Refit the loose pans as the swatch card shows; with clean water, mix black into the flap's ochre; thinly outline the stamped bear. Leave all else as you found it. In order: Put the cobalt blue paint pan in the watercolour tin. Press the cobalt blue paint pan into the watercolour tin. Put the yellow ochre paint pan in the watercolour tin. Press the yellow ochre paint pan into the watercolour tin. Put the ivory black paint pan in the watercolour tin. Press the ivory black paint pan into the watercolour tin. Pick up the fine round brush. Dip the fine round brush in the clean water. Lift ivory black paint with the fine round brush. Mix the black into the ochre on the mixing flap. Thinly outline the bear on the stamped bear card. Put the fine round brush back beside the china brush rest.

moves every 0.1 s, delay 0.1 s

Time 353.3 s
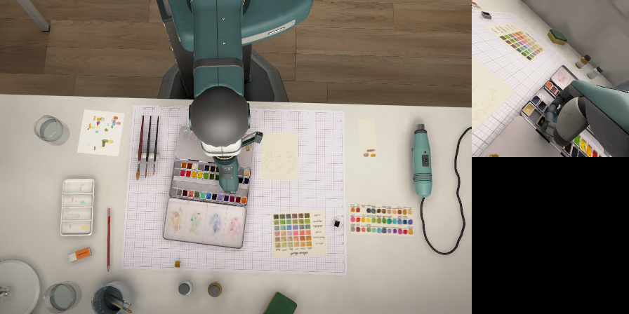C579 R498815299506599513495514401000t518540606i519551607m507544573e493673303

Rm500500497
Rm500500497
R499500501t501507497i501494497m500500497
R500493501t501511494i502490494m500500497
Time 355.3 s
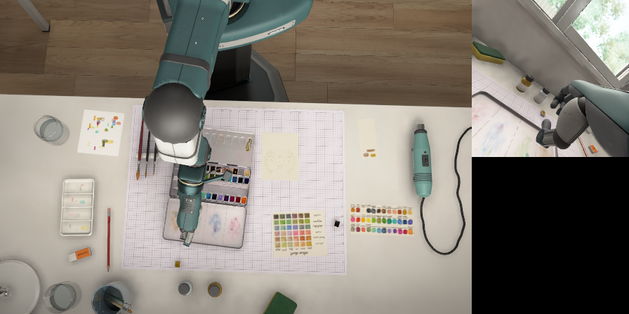C579 R471799261496592462479462410016t517525607i517569608m506544574e475672305

R477511467517502497500
R477512469517502497500
R479514472516501497500
R487517482511501498500
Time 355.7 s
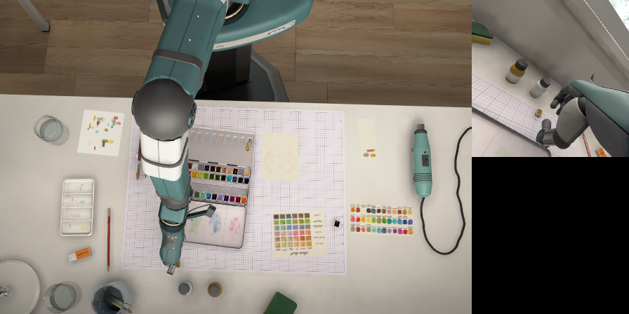C579 R460805244499599489474489404016t517525607i517569608m506544574e471672306

R494517493
R498511499501500500500
R499504501
hold
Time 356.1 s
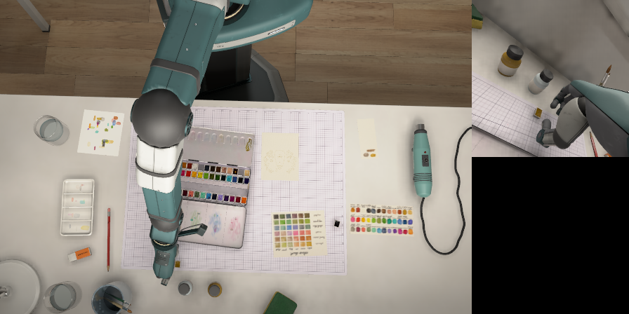C579 R457812240501600500473500404016t517525607i517569608m506544574e469679304

hold
R505505497500499500500
R510510495500498500500
R508514496
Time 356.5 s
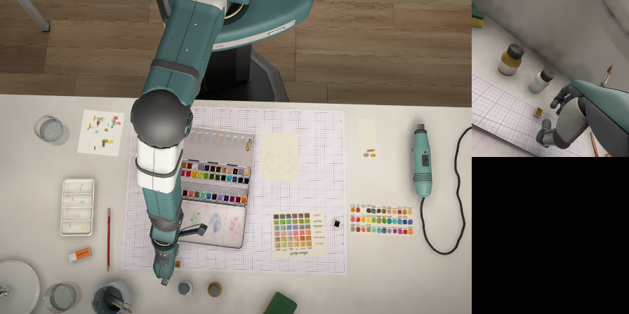C579 R457813239501600500474500403016t517525607i517569608m506544574e470680304

R504513498
R502508499
hold
R501500500500500500500
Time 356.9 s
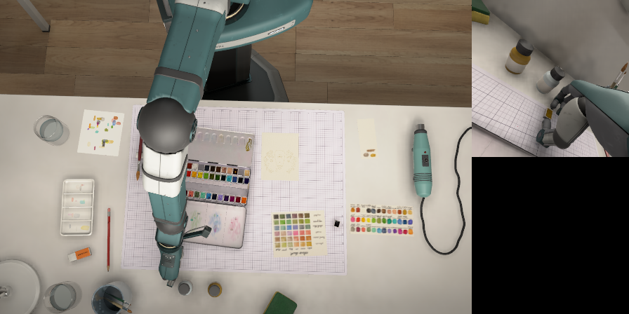C579 R459818238501600500475500403016t517525607i517569608m506544574e471685303

hold
Rt500504500i500495500
hold
Rt500504500i500495500
Ri501495500
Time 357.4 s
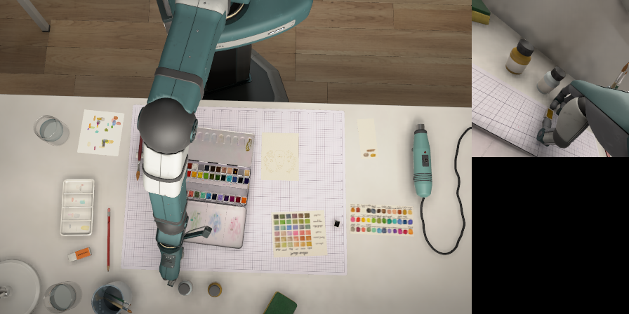C579 R460818238501600500475500403011t517528607i517566608m506544574e471685303

Rt500502500i501494500
Rt500502500i501494500
Rt500499499i500499499
Rm500500498
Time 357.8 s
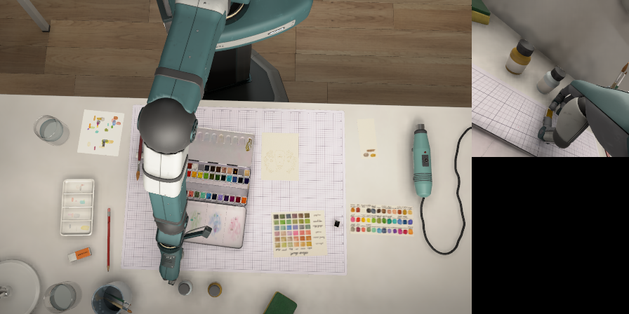C579 R460818238501600500475500403007t517530607i518561609m506543574e471685303

Rm500500497
Rt500502499i500498499
hold
Rm500500499
